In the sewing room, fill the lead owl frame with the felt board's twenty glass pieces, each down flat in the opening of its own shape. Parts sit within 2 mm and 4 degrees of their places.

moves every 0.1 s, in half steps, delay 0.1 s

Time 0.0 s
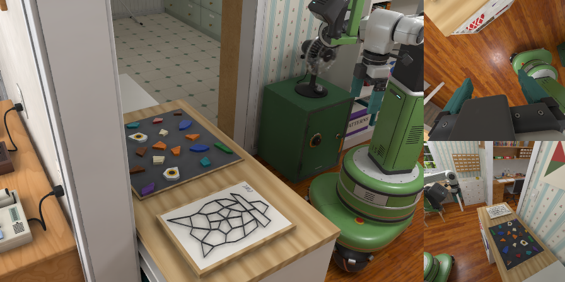C533 R616637512500600500483500598094e679590563

hold
R500494500
R500480500e500482500
R500462500e500464500
R500452500e500454500
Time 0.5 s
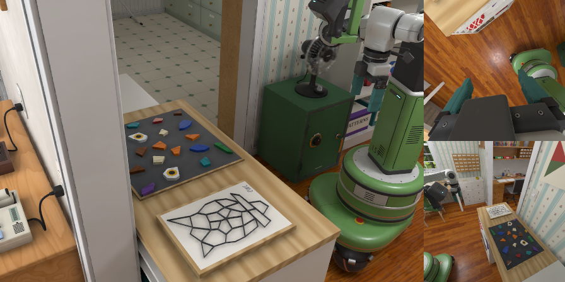C533 R616632511500600500483500598094e679587563

R500456500e500456500
R499464501e500460500
R500480503e503476500
R501494501
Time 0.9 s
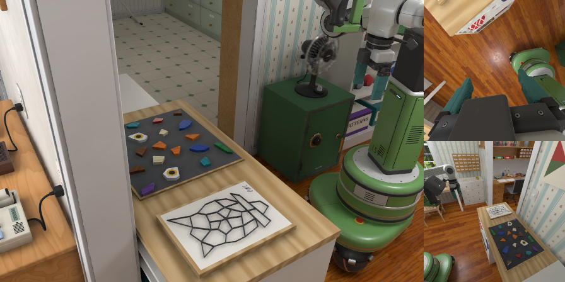C533 R616625512500600500483500598094e679579563

hold
hold
hold
R500498500
B502500502
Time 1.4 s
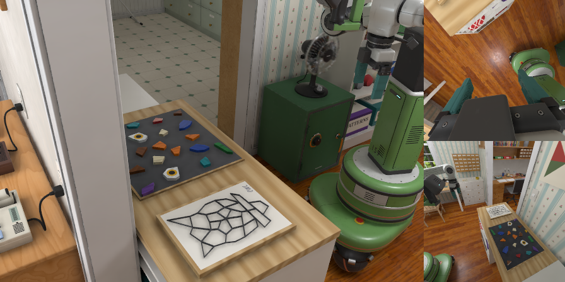C533 R616625512500600500483500598094e679579563

B507501505
B513501510
B518502515
B523503519
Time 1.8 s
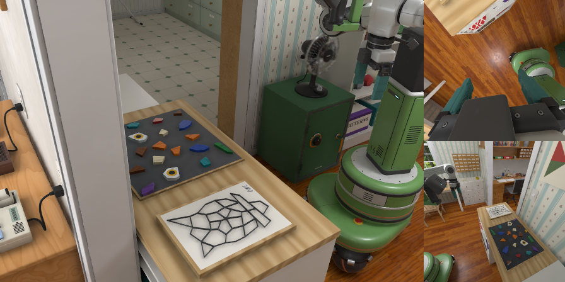C533 R615625508500600500480500598094e677579561

B529503523
B533503526
B537504529
B540505532
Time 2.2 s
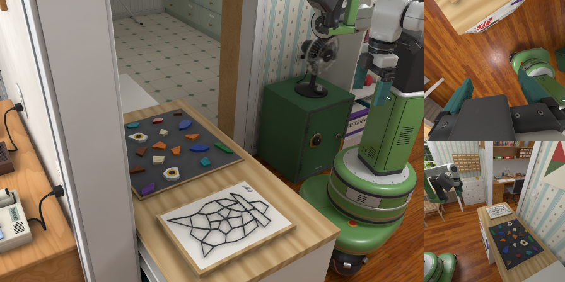C533 R613625498500600500473500596094e670579555

B543506534
B544506535
B544505536
B545505536
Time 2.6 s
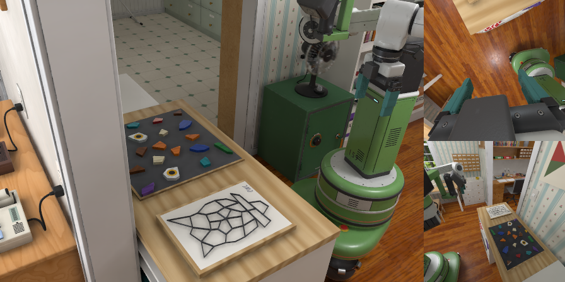C533 R611625485500600500464500593094e664579547

B544505535
B541505533
B538505531
B536504528
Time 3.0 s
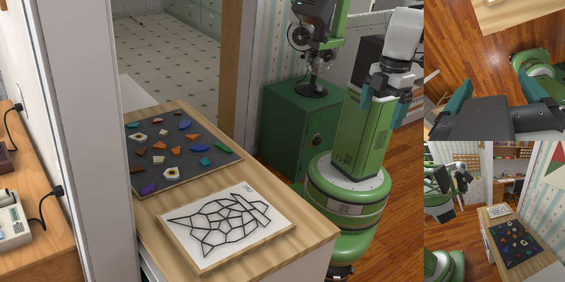C533 R611625468500600500454500589094e655579535

B532503524
B526503521
B521503517
B516502512
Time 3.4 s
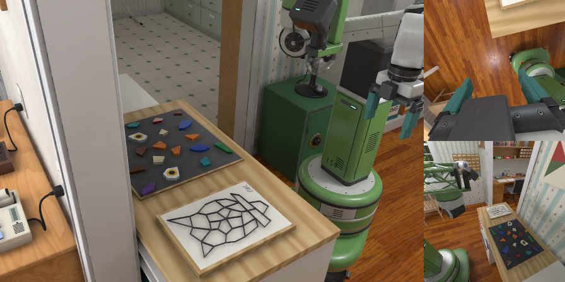C533 R612625457500600500447500585094e651579528

B509501507
hold
hold
hold
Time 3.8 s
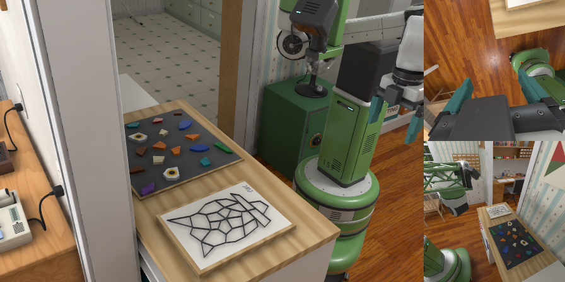C533 R612625455500600500446500584094e650579527

hold
R500494500
R500482500e500484500
R500474500e500472500
R500476500e500472500
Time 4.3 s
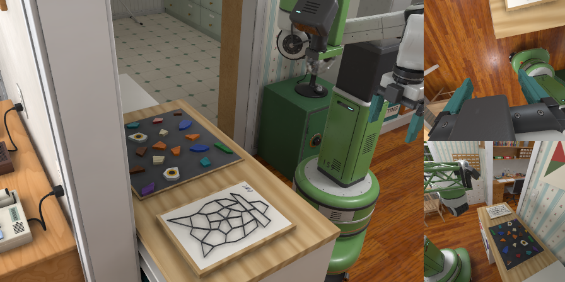C533 R612622455500600500446500584094e650576527

R500488500
hold
hold
hold
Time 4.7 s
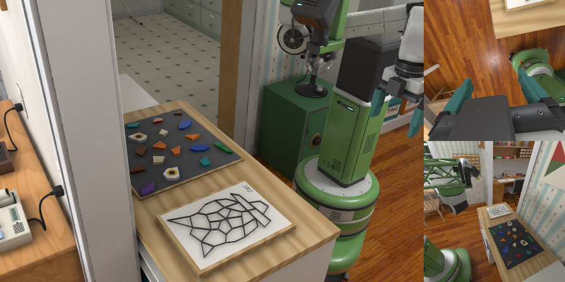C533 R612620455500600500446500584094e650574527

hold
Re503508497
Re506522494
Re507534490
R499502501500500500460e504536487
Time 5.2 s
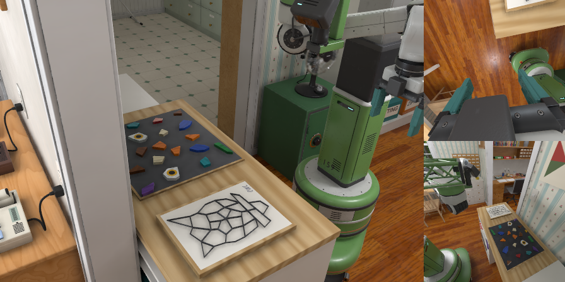C533 R612620455500600500446500584094e651578526

R490508501500500500460
R479520501500500500460
R459534501500498500460
R442550503500496500460
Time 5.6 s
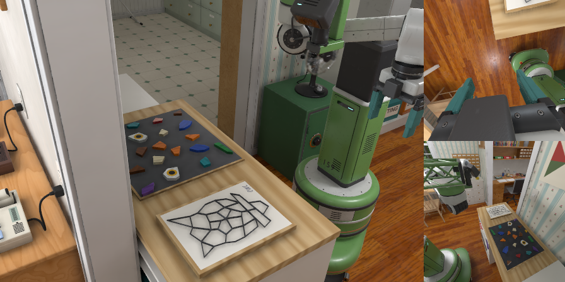C533 R609623455500600500446500584079e651583523

R426562505500496500460
R419568509e483528466
R415570513500498500500e479524464
R415570516500496500500
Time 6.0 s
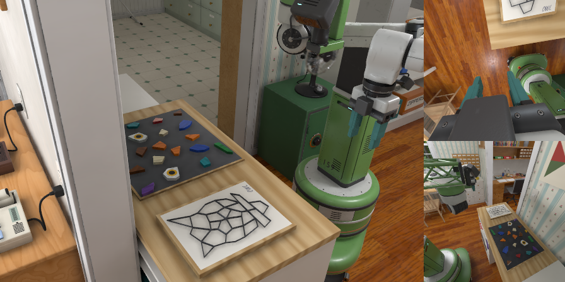C533 R593637456500600500444500583043e647589516

R415570519
R415568522500496500500
R413568526500496500500
R413566529500496503500
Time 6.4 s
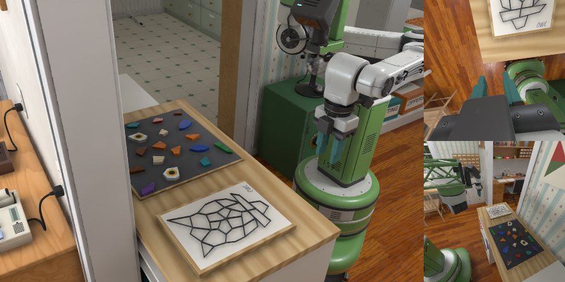C533 R577650460501600500442500581034e643594509

R416564534500496503500
R416564537500496500500
R416562540
R416560543500498500500
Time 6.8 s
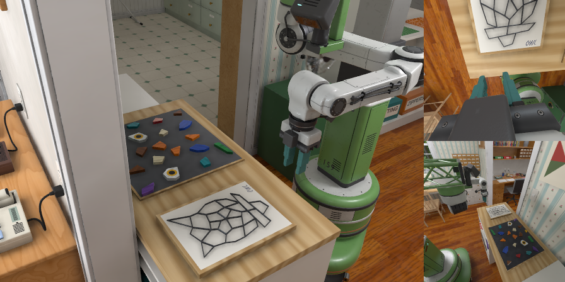C533 R557666468500600500439500579034e631605498

R419556548500496500500
R417554553500496500500
R419550557499496501500
R419546560499496501500e431530467
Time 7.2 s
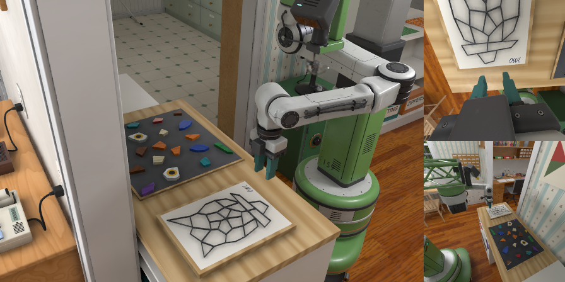C533 R539678478501600500437500578034e618614490

R419540565
R418532568501496501500
R420520572
R421508577500496500500e407518476
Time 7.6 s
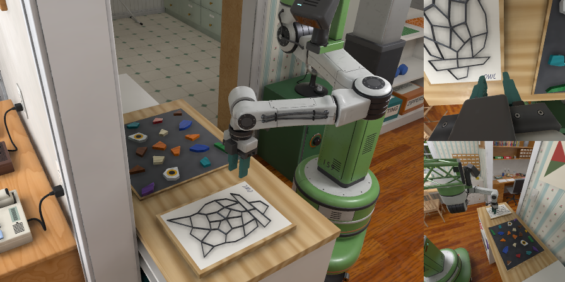C533 R522686492500600500435500576034e601620483

R421502582500496500500e401512479
R425500584e400514486
R428498587500498500500e400520492
R431498590500496500500e394514497
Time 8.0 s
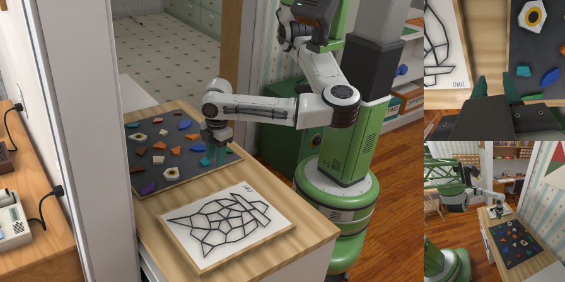C533 R505687509500600500433500574034e579623480

R435500594501496501500e392510504
R439498593500496500500e391498508
R442498595500496500500e392504516
R444500597e391508525
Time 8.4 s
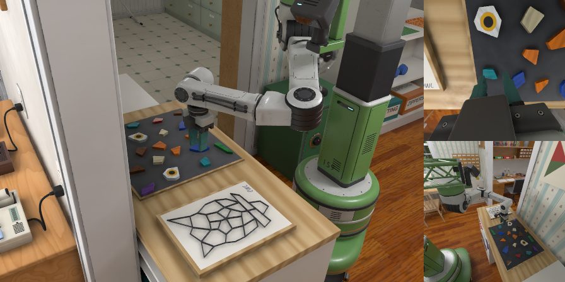C533 R491687529501600500431501572034e555624482

R449500600501496501500e396516534
R452498603e398514541
R456500604500496500500e399514548
R462500604500496500500e403510552
